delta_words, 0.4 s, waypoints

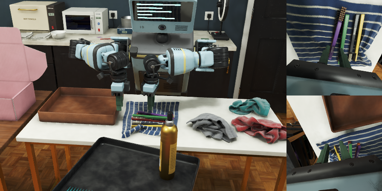R -100 573 1104, 1 100 -1, 9 1 100, 31. L 41 610 1179, 1 100 -1, -28 0 -96, 28. Base. Camera 1477, 0 43 90, 100 -1 0

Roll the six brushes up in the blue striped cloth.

R right 0 tipaway 0 L right 20 down 14 near 4 cw 1 close 3
